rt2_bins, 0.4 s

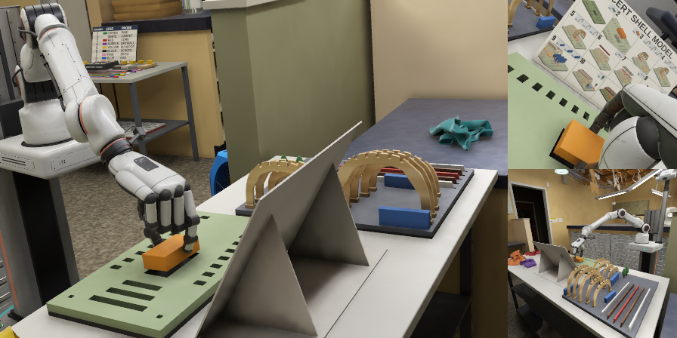R 847 -242 68, 9 -4 -100, 98 17 8, 31, tips 22 31 176, 22 102 178, 9 65 89, -15 61 79, -31 60 72. Base. Camera 1762 -983 575, -64 70 -31, 76 65 -10

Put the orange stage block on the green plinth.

0 127 128 124 127 127 130 225 128 128 128 128 128 128 128 128 128 128 128 128 128 128 128 128 128 128
